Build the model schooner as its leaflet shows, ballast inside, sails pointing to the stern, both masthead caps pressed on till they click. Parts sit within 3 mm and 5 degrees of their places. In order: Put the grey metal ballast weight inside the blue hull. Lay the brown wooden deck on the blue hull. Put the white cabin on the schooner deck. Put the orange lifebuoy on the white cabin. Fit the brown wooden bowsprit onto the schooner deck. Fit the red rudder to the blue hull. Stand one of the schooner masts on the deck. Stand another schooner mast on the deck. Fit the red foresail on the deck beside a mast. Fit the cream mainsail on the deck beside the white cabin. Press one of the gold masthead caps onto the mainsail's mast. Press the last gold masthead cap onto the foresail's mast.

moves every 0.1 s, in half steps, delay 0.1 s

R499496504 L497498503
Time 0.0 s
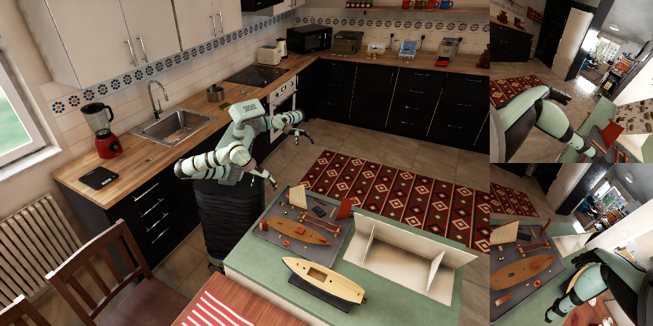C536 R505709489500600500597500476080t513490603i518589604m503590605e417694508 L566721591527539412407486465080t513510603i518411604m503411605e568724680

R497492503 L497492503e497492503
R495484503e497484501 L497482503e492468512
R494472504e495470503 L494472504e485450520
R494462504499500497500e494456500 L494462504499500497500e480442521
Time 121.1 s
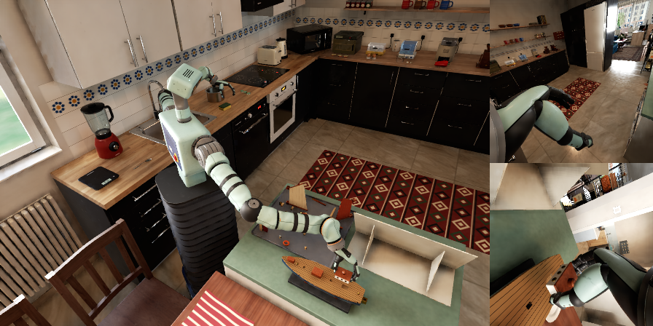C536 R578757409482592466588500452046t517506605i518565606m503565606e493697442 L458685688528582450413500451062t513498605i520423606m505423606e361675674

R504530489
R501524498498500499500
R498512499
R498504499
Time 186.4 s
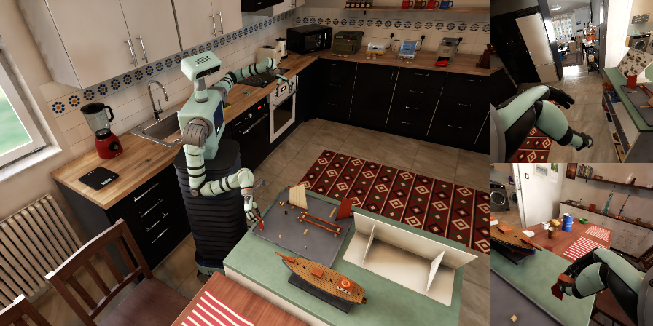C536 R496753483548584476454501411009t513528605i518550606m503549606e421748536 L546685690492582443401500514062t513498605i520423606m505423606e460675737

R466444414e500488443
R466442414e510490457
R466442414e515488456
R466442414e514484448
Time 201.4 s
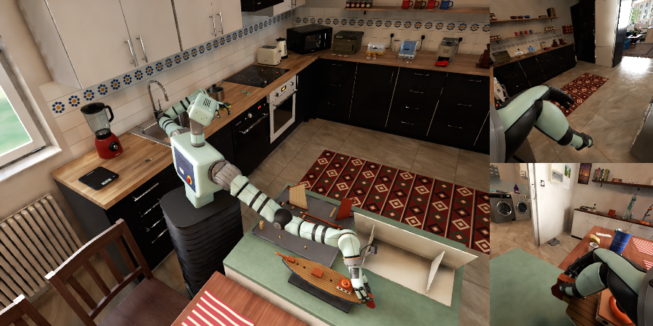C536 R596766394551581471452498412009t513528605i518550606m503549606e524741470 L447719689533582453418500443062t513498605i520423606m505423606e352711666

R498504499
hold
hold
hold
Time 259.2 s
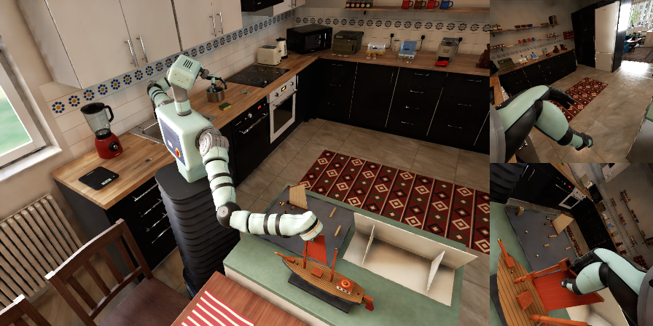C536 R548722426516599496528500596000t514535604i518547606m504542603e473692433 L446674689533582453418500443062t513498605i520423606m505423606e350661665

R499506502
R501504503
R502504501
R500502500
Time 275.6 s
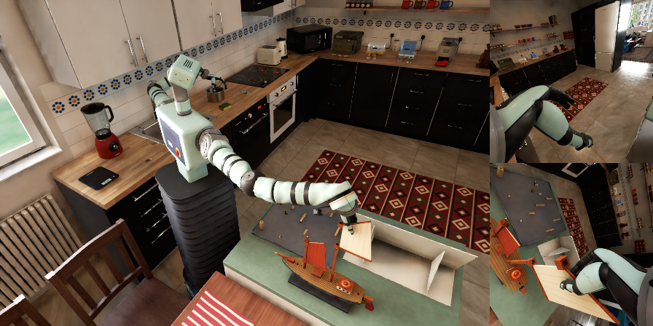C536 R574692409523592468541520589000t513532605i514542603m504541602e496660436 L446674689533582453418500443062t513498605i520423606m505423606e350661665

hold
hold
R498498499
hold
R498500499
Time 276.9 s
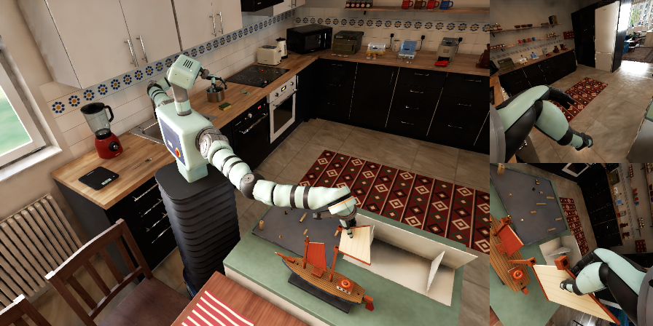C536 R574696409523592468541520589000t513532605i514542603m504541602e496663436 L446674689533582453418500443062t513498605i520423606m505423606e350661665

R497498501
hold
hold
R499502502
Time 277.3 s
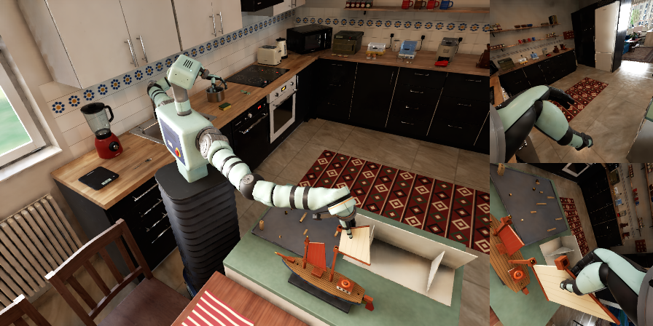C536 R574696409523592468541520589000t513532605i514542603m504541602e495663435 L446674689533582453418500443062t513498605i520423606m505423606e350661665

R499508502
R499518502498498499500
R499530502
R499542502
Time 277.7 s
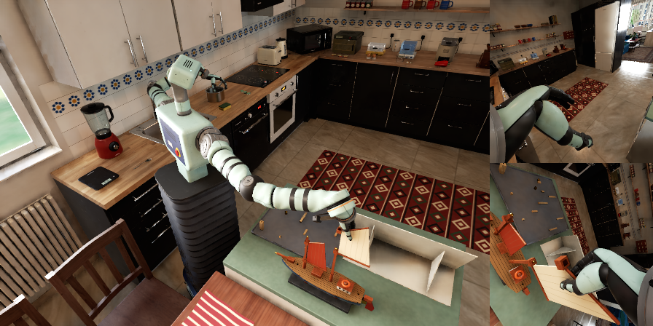C536 R574700409523592468540521589000t513532605i514542603m504541602e495664435 L446674689533582453418500443062t513498605i520423606m505423606e350661665

R497550501
R497554501
R499552502
R499544502
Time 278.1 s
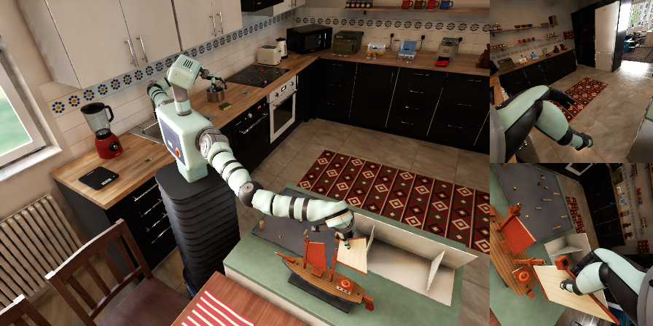C536 R574713409523592468540521589000t513532605i514542603m504541602e494673435 L446674689533582453418500443062t513498605i520423606m505423606e350661665

R497534501
R497522501
R499512502
hold
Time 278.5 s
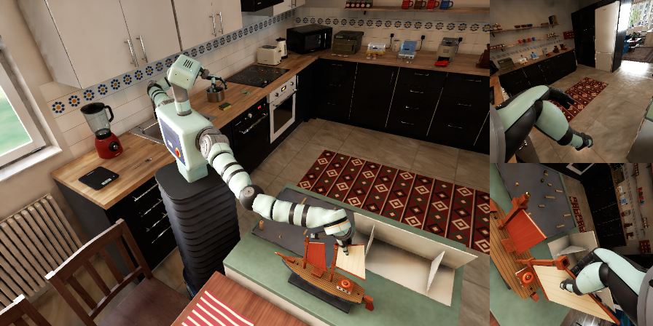C536 R574720410523592468540521589000t513532605i514542603m504541602e494676436 L446674689533582453418500443062t513498605i520423606m505423606e350661665

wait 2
R497498501
R498502499
R500504500500502500500
R499504502
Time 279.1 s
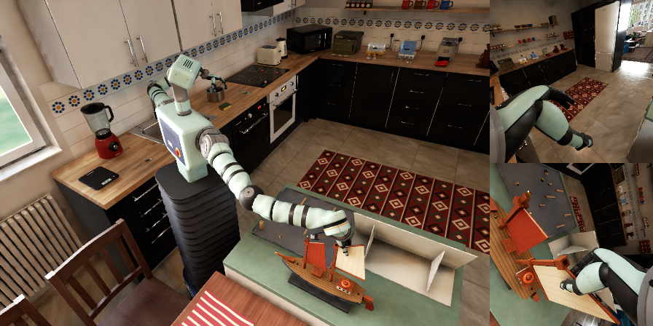C536 R574721409523592468541521589000t513532605i514542603m504541602e494677436 L446674689533582453418500443062t513498605i520423606m505423606e350661665

R499506502
R499506502
R498506499
R498504499
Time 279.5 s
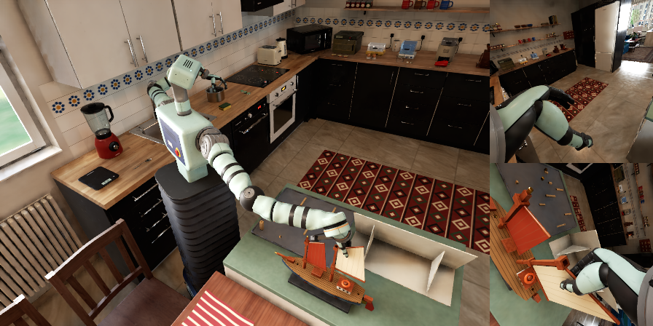C536 R574723410523592468541521589000t513532605i514542603m504541602e494678436 L446674689533582453418500443062t513498605i520423606m505423606e350661665

R499504502
R499504502
hold
R499498502
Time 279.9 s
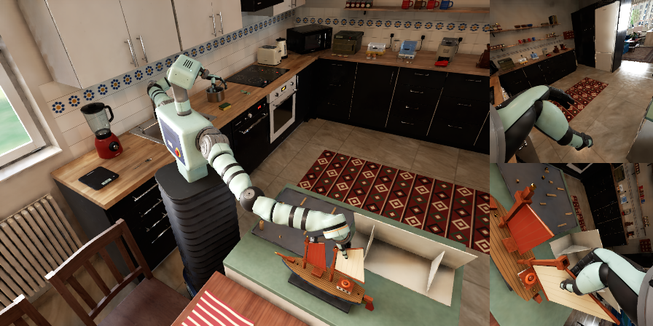C536 R574724409523592468541521589000t513532605i514542603m504541602e494678437 L446674689533582453418500443062t513498605i520423606m505423606e350661665

hold
hold
R500502500
R500510500500498500500
R500516500
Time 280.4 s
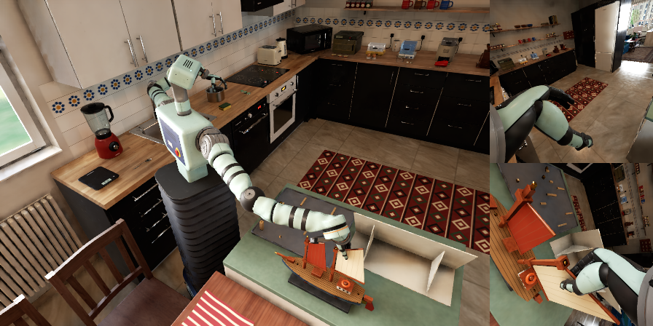C536 R574726409523592468541521589000t513532605i514542603m504541602e495679437 L446674689533582453418500443062t513498605i520423606m505423606e350661665

R498520499
R500520500
R502518501501500503500
R503512499
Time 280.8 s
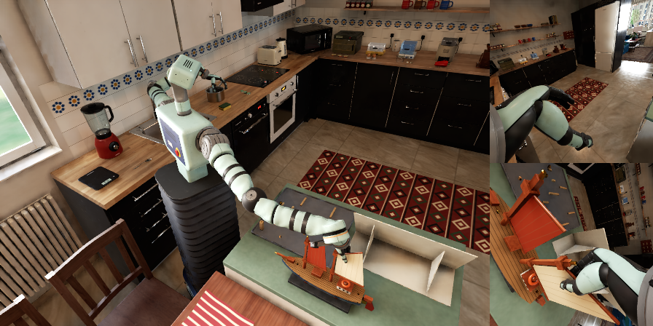C536 R574730409523592468540521589000t513532605i514542603m504541602e496681438 L446674689533582453418500443062t513498605i520423606m505423606e350661665

R503504499
hold
hold
hold
R499498497t499502499i501500500m500501500
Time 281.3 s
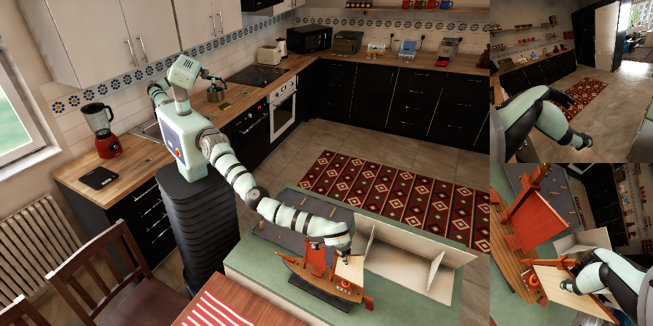C536 R575732409522592469540521589000t513532605i514542603m504541602e499681440 L446674689533582453418500443062t513498605i520423606m505423606e350661665

R497498497t499500500i500499500m500499500
Rt500499500i500501500m500501500
R498496499t500499500i499501500m500501500
Rt501499500i499502500m500502500
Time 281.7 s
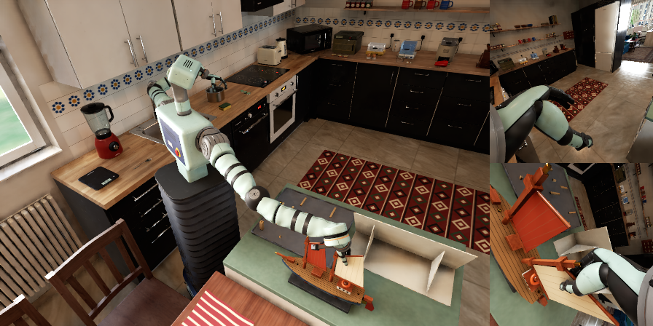C536 R575732408522592469540521589001t513530605i514544604m504542602e499681440 L446674689533582453418500443062t513498605i520423606m505423606e350661665

Rt500498499i499503500m500503500
R499492502t500491499i501511501m500511502
R499484502t500490499i502512501m500513502
R497472503502500501500t500493500i504510501m501511502
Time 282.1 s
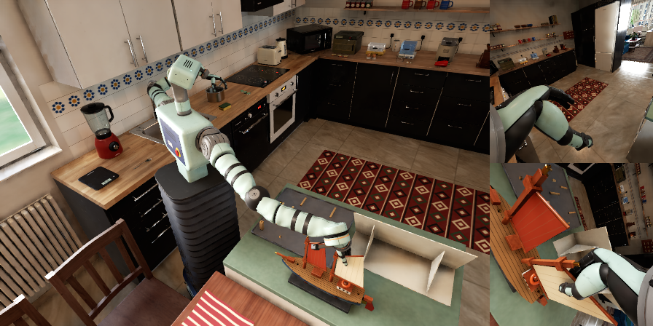C536 R575730408522592468540521589016t513523604i515553604m504552604e498680440 L446674689533582453418500443062t513498605i520423606m505423606e350661665

R496462505m501506501
R496450505i503503501m501503501
R495436509i502501501
R492426518499504502500e472462476
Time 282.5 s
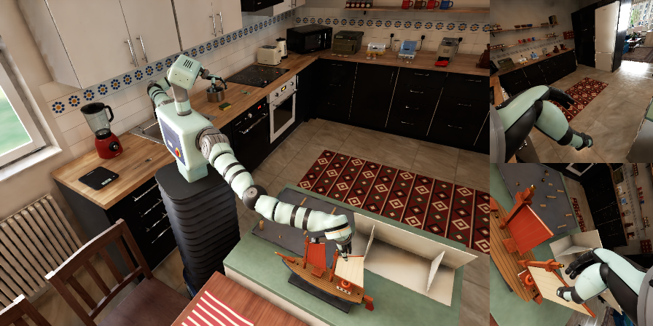C536 R574722409522593469540520589025t513520605i519558605m505558605e497678438 L446674689533582453418500443062t513498605i520423606m505423606e350661665

R487422532501506503500i501500500
R480438552507510504500
R475458568508516507500
R476478570508518507500
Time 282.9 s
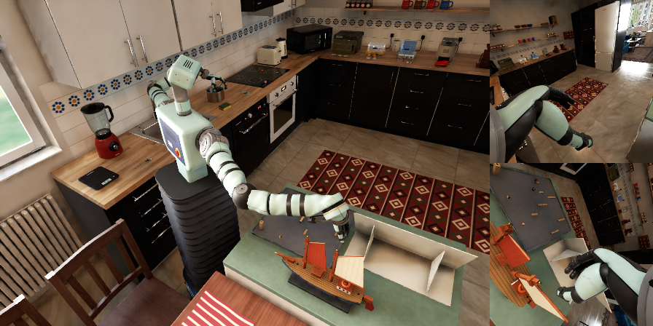C536 R570707420516594470547520586025t513520605i520558606m505558605e486670431 L446674689533582453418500443062t513498605i520423606m505423606e350661665

R479490562509516505500
R485496552509512505500
R488498540507508504500
R491498527505506504500
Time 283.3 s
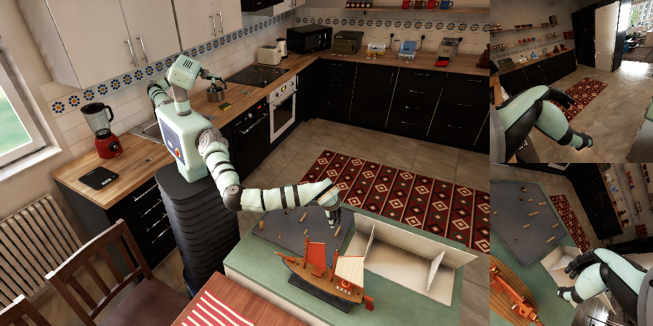C536 R566706432510596473554518582025t513520605i520558605m505558605e481669429 L446674689533582453418500443062t513498605i520423606m505423606e350661665

R495498515
R497498508502502501500
hold
hold
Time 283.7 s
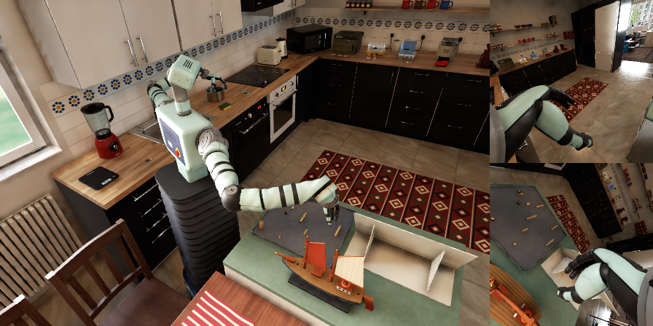C536 R566706434508596474556517581025t513520605i520558605m505558605e480669429 L446674689533582453418500443062t513498605i520423606m505423606e350661665

hold
Rt500499500i500502500
Rt500493501i499509501m500494497
Rt500482501i497520501m499482481
Rt500476499i495524499m500481468
Rt500477497i495520497m501488468
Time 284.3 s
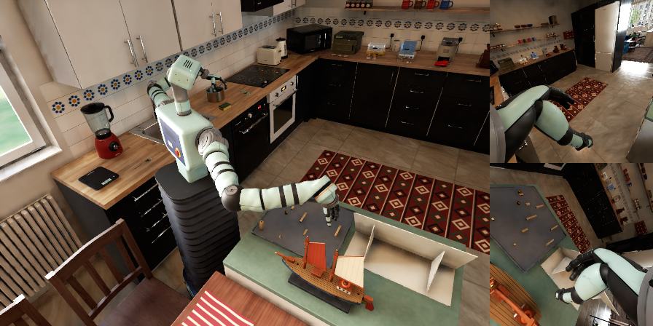C536 R566706434508596474556517581037t513508606i518573607m503544593e480669429 L446674689533582453418500443062t513498605i520423606m505423606e350661665

Ri496511497m501497480
Rm500498491
Rt500497500m500499495
Rm500499496
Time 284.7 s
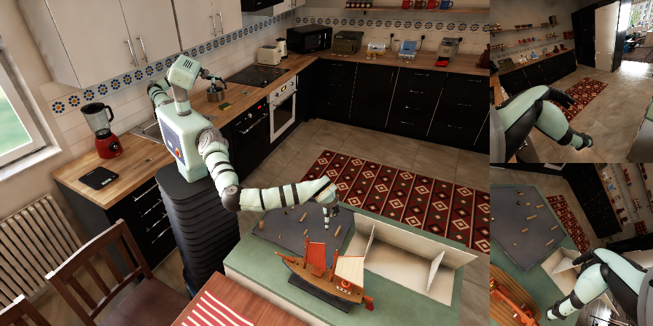C536 R566706434508596474556517581059t513490603i513588604m505537566e480669429 L446674689533582453418500443062t513498605i520423606m505423606e350661665

hold
Rm500500499
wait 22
R497502508500502500500t500509501i499490501
R494508517502504501500t500514501i499484501
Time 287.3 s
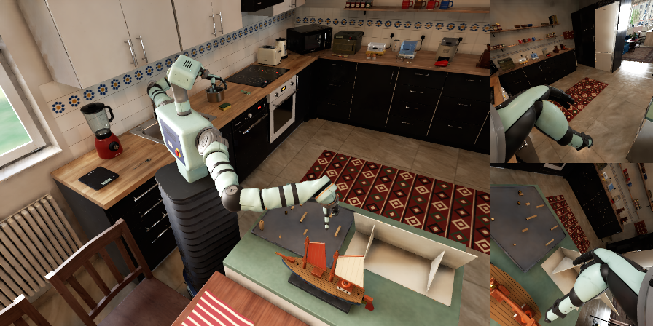C536 R566706434508596474556517581060t513490603i513588604m505536563e480669429 L446674689533582453418500443062t513498605i520423606m505423606e350661665

R490518530504508501500t500515501i500484501
R485528544508512501500t500512500i500486501
R478540558510514501500t500512500i500486500
R476550572510516501500t500513500i500489500
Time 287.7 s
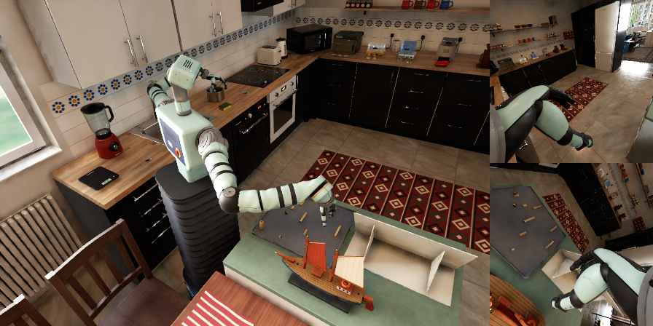C536 R563712442506597477562514577032t513507605i512568606m505536563e476672428 L446674689533582453418500443062t513498605i520423606m505423606e350661665

R474554578512520502500t500511500i500495500
R473554580514520503500t500501500i500497500
R472554581514520503500t501508498i502487497m500500498
R472556581514520503500t500502500i500498500m500501500
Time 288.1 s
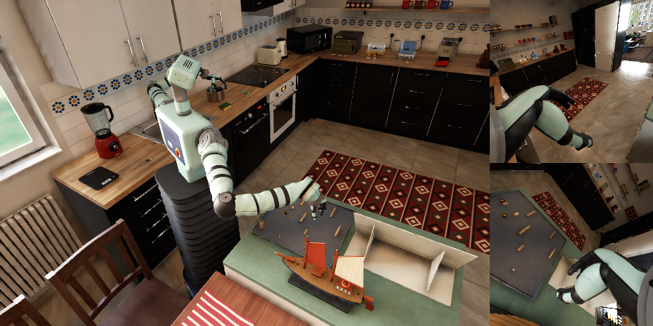C536 R557725459501599485572509569018t513517605i513559605m505536562e472677428 L446674689533582453418500443062t513498605i520423606m505423606e350661665

R473556580514520503500t500507499i500495499m500501500
R473556580514520503500t499499501i499505501m500500501
R473556580512520502500
R471556579512520502500
